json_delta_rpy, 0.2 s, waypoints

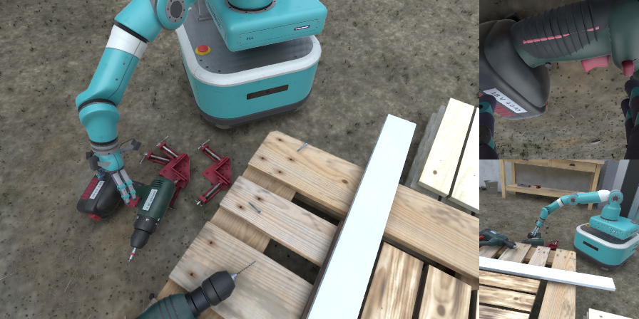R 392 -496 112, 28 -24 -93, 79 61 8, 106, tips 0 -63 122, 10 62 123, -10 62 123. Camera 801 -267 716, -53 16 -83, 31 95 -2

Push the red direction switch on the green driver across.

{"arm": {"position": {"x": 0.5, "y": 0.9, "z": -7.0}, "rotation": {"roll": -0.2, "pitch": -0.8, "yaw": 0.2}}}
